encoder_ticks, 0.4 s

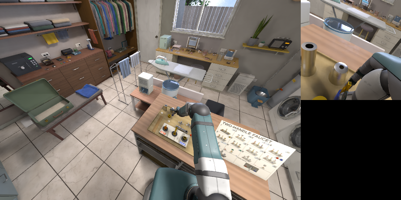R joints -11 73 76 -10 31, 729 167 61, 7 33 -94, 98 -22 0, 2, tips 16 35 125, 16 60 126, 7 44 68. Torso joints 847. Base. Camera 17 199 941, 66 22 -71, 32 -95 0
1917,2875,2915,1933,2401,2,16,35,125,16,60,126,7,44,68,847,0,0,2048

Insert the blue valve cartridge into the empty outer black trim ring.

1911,2877,2876,2002,2257,14,16,27,124,15,66,125,7,44,70,847,0,0,2048
